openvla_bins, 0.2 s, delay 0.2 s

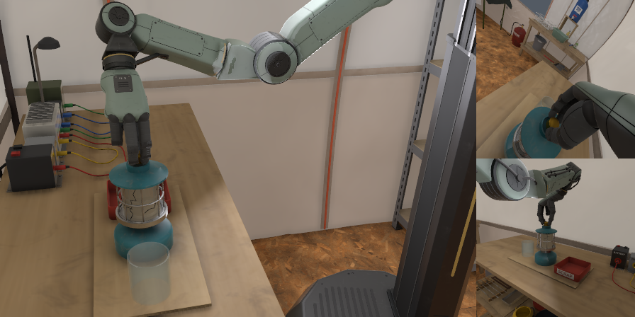R -203 -13 1005, -3 89 46, 25 45 -86, 19, tips 20 36 149, 31 74 150, 8 74 150, -13 52 67. Base. Camera 698, 2 -89 -46

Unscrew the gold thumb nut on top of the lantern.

129 128 128 126 172 152 50 128 128 128 128 129 128 128 129 128 128 128 128 128 128 128
